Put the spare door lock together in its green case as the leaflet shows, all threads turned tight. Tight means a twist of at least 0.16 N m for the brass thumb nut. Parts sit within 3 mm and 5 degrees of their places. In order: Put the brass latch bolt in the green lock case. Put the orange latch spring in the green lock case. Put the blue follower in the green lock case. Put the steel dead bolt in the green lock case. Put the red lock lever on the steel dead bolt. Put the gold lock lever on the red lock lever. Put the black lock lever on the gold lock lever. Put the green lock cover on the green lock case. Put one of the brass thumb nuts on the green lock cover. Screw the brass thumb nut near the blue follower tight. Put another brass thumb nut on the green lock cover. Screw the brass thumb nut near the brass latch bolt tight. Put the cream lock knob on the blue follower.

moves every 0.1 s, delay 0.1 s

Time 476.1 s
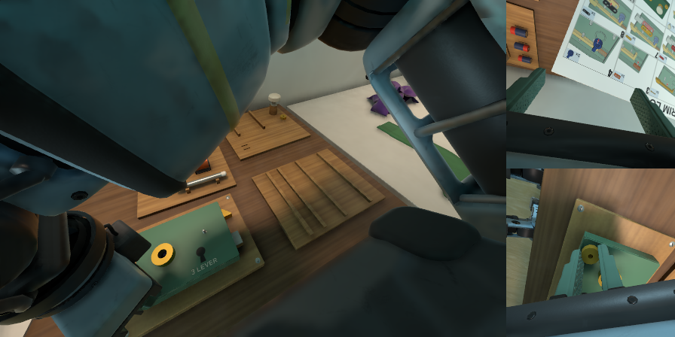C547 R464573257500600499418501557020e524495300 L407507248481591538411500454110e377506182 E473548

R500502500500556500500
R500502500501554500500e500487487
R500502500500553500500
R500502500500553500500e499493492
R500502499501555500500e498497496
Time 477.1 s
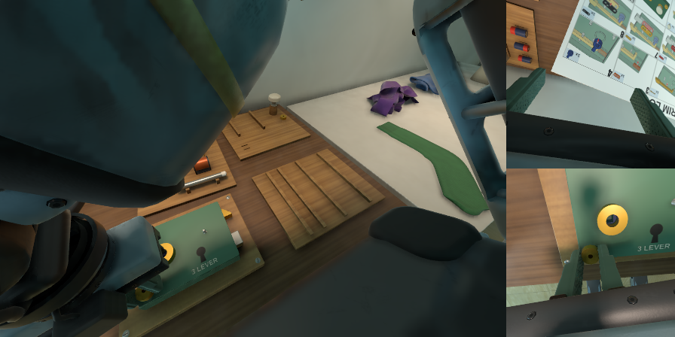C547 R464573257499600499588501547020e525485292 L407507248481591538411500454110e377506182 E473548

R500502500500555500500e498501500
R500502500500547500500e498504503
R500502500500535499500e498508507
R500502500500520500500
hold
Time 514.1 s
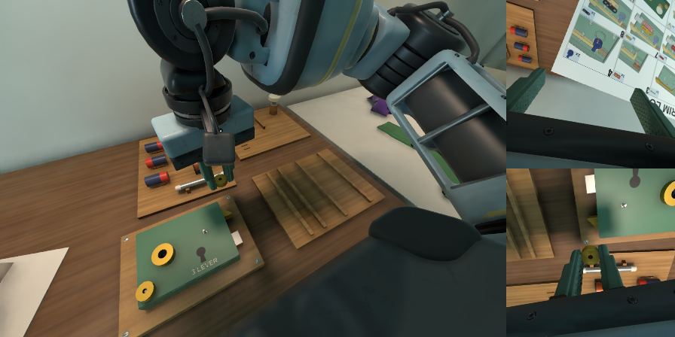C547 R485559292500600501419501441021e554518323 L407507248481591537411500454110e377506182 E473548

R486524470499492500500e476509498
R492523484
R497518494
R499508499500499501500
hold
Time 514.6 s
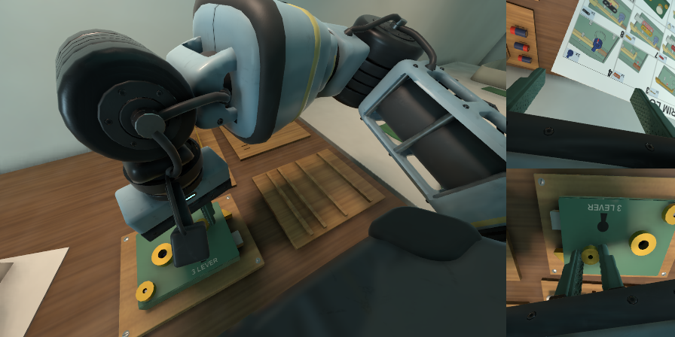C547 R479570278500600500426500433021e542521322 L407507248481591538411500454110e377506182 E473548

R500500500500500500500
hold
hold
R501502501
R501505501499500500500
R500506500
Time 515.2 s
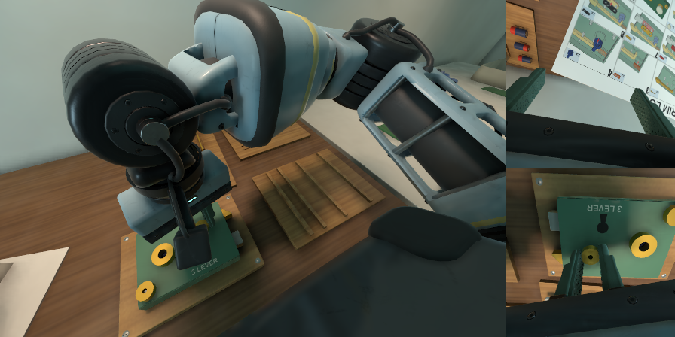C547 R479571278500600500426500432021e542522322 L407507248481591538411500454110e377506182 E473548

R500505500
R500505500
R500504500
R500500500
hold
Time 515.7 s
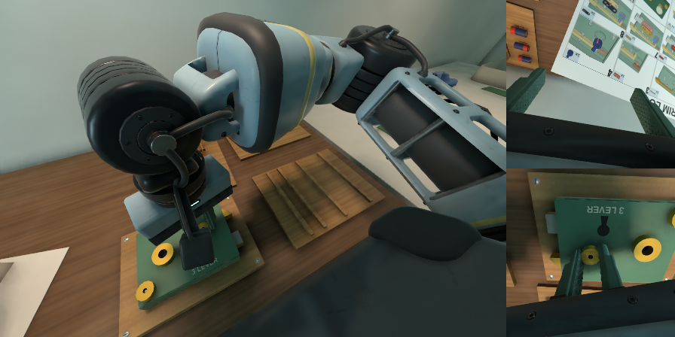C547 R479573278500600499426499432020e542523322 L407507248481591538411500454110e377506182 E473548

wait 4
R500500500500502500500
R501500500500511499500
R501500500500522499500
R501500500500537500500
R501500500500549500500e503489498
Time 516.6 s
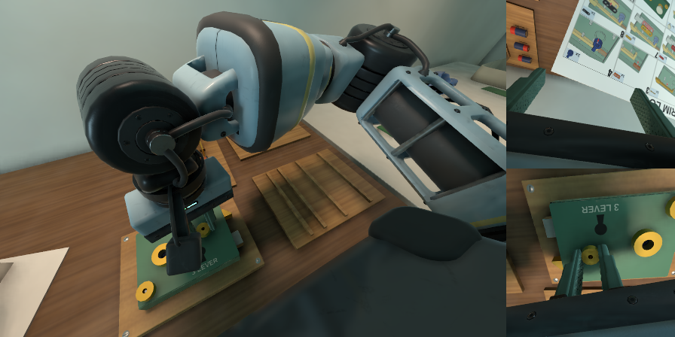C547 R479573278500600499416500445020e543523322 L407507248481591538411500454110e378506182 E473548

R501500500500555499500
R500500500500556499500
R500500500500556499500e502487497
R500500500500555499500
R500500500500555499500e503484496
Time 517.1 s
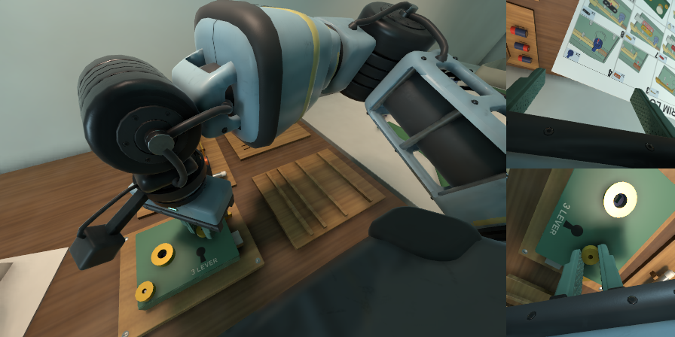C547 R479573278500600499408501538020e544517321 L407507248481591538411500454110e377506182 E473548

R500500500500556499500
R500500500500556499500
R500500500500556500500e502485494
R500500500500556500500
R500500500500556500500
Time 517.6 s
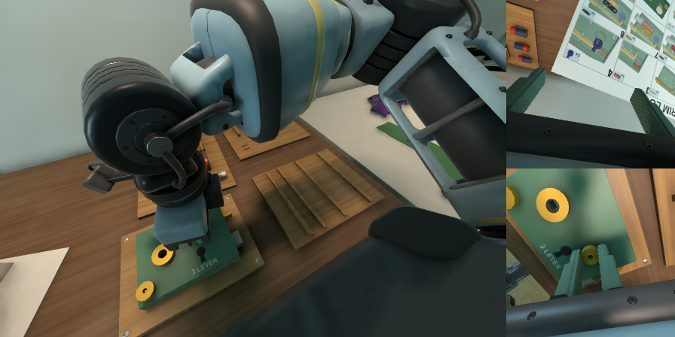C547 R479573278500600499484501599020e545509318 L407507248481591537411500454110e377506182 E473548

R500500500500555500500e500484492
R500500500500555500500
R500500500500556500500
R500500500500556499500e500482490
R500500500500556500500
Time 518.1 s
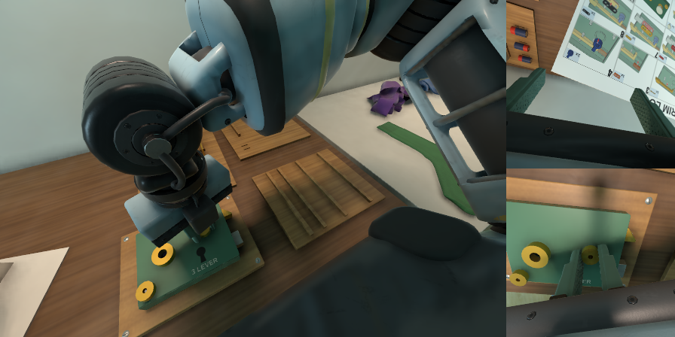C547 R479573278500600499576501565020e546501315 L407507248481591538411500454110e377506182 E473548

R500500500500555500500
R500500500500555499500e499480486
R500500500500554500500
R500500500500544500500e499494495
R500500500500531499500e499507505
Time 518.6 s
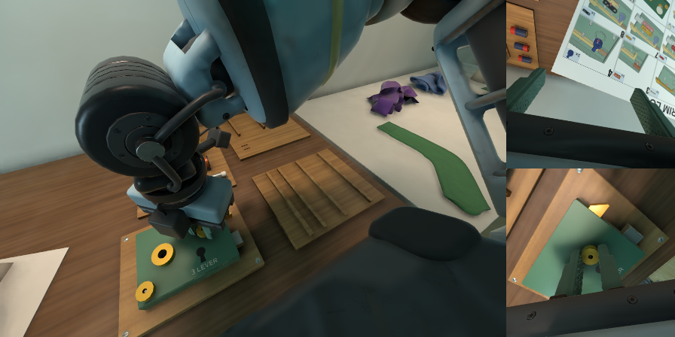C547 R479573278499600499595500469020e545491308 L407507248481591538411500454110e377506182 E473548

R500500500500516500500
R500500500500506500500
hold
hold
R500500500500497500510e500506505
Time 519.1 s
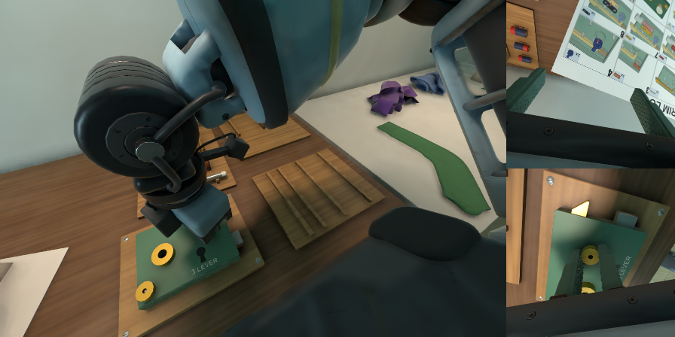C547 R479573278500600499582500443020e545492309 L407507248481591538411500454110e377506182 E473548

R500500500500492500500e500513509
R500501501500482500500e500524516
R500501501500471500500e499529517
R500500501500458500500
R500500500500447500500
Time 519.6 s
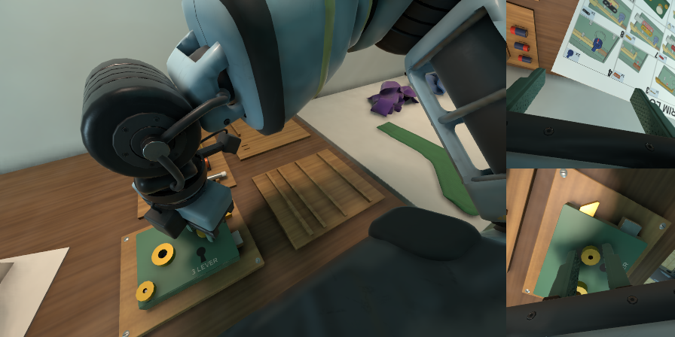C547 R479573278500600499594500465030e545501314 L407507248481591538411500454110e377506182 E473548

R500500499501442500500
R500500500501441500500
R500500500500440500500
R500500500500440500500e499513505
R500500500500441500500
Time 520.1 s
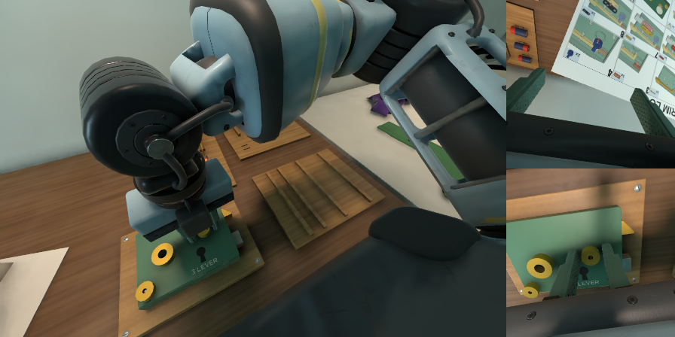C547 R479573278500600499577501563030e544511319 L407507248481591538411500454110e378506182 E473548

R500500500501441500500
R500501500500441500500
R500500500500441500500
R500500500500443500500e499505501
R500500500501444500500
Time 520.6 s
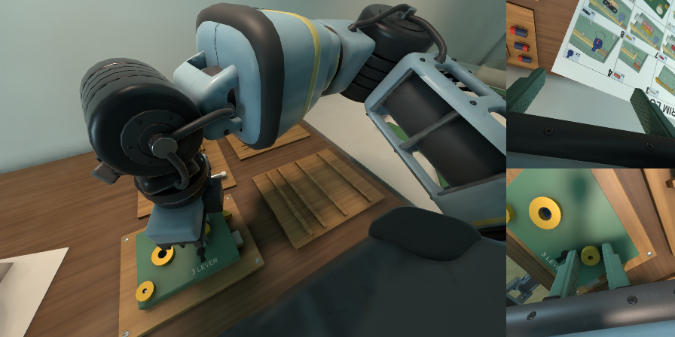C547 R479573278499600499480501598030e543519321 L407507248481591538411500454110e377506182 E473548

R500500500501443500500e499505501
R500500500500442500500
R500500500500441499500
R500500500500441500500
R500500500500441500500e499510502
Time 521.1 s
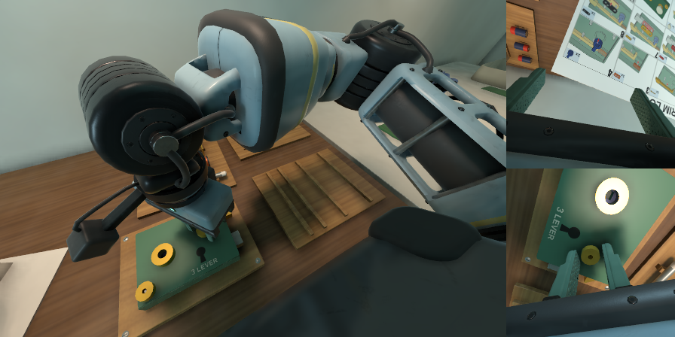C547 R479573278499600499405500530030e543523322 L407507248481591538411500454110e377506182 E473548

R500500500501440500500
R500500500501440500500
R500501500500441500500e498510501
R500501500500441499500
R500500500501441500500
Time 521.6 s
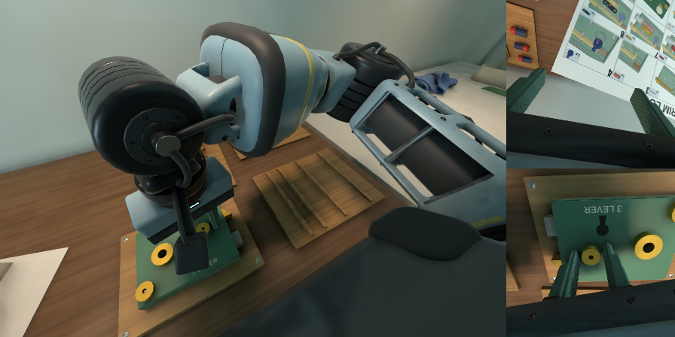C547 R479573278499600499429499429030e542529323 L407507248481591538411500454110e378506182 E473548

R500500500500440500500
R500500500500441500500e498507500
R500500500500451500500
R500500500501464500500
R500500500501480500500
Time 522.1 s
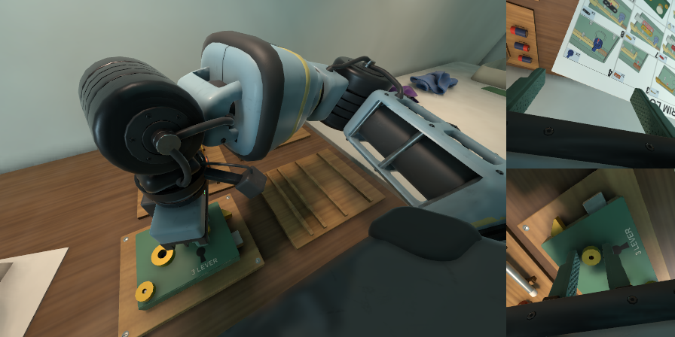C547 R479573278499600499525499403030e541533323 L407507248481591538411500454110e378506182 E473548

R500500500500492500500
hold
hold
R500500500500504500470
R500500500500508500500
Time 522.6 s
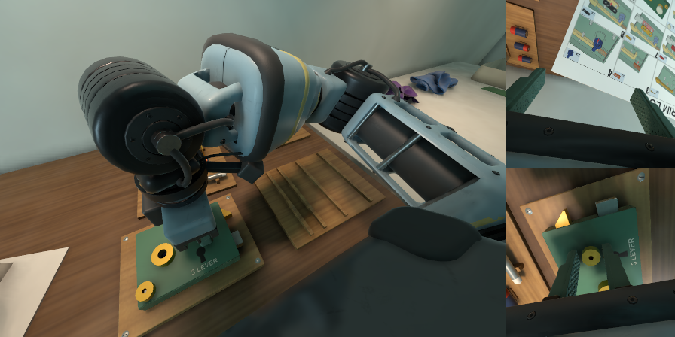C547 R479573278499600499543499410030e540534323 L407507248481591538411500454110e377506182 E473548

R500500500500517500500
R500500500500529500500
R500500500500543500500e501491499
R500500500500553500500
R500500500499558500500
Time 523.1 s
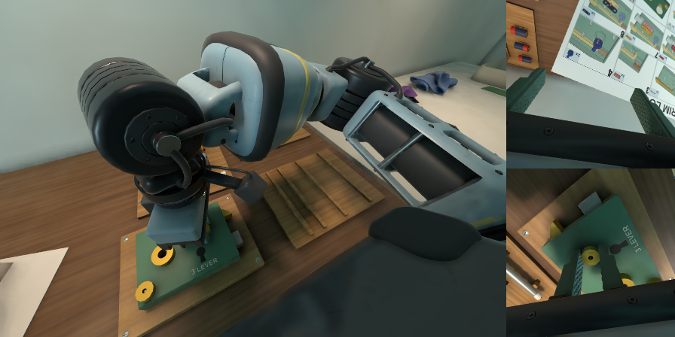C547 R479573278499600499501499400021e541532323 L407507248481591538411500454110e377506182 E473548

R500500501499560500500e502491499
R500500501499560500500
R500500501499560500500e504487499
R500500501499560500500
R500500501500560500500
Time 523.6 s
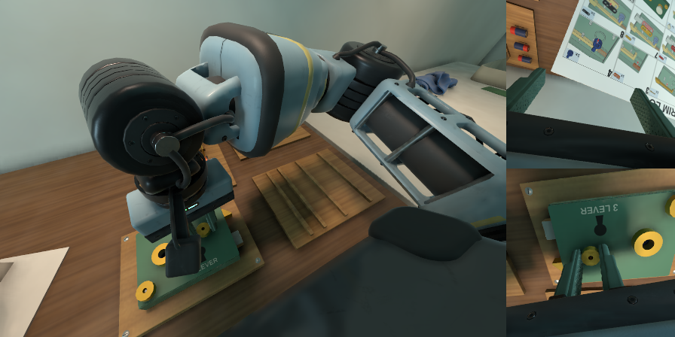C547 R479573278500600499412499452021e542527323 L407507248481591538411500454110e378506183 E473548

R500500501500559500500
R500500501500559500500e502489498
R500500501500560500500
R500500501500560500500e503485497
R500500501500560500500
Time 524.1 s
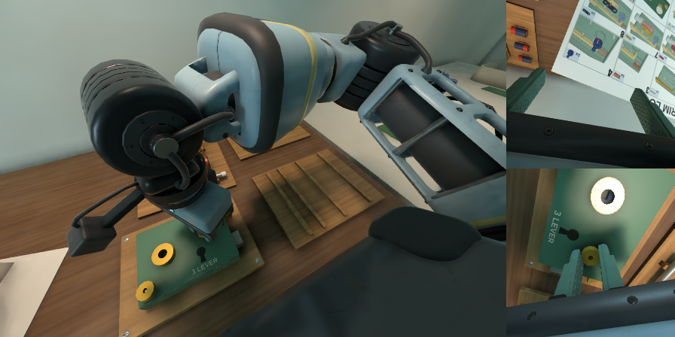C547 R479574278499600499417500556021e543522322 L407508248481591538411500454110e377506182 E473548

R500500501500560500500
R500500501499560500500e502487496
R500500500499559500500
R500500500500559500500
R500500500500560500500e502484495
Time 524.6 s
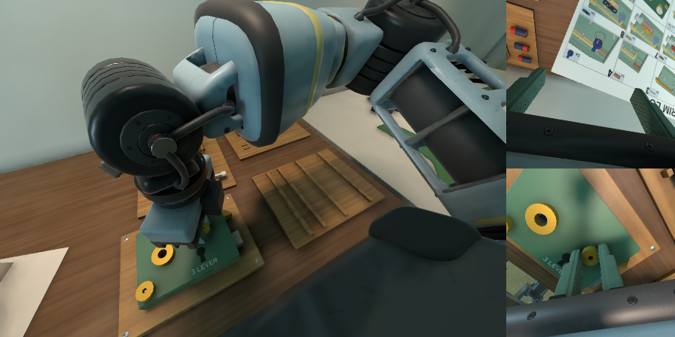C547 R479573278499600499513501599021e544514320 L407507248481591538411500454110e377506183 E473548

R500500500499560500500
R500500500499560500500e502483493
R500500500499560500500
R500500500500559500500
R500500500500559500500
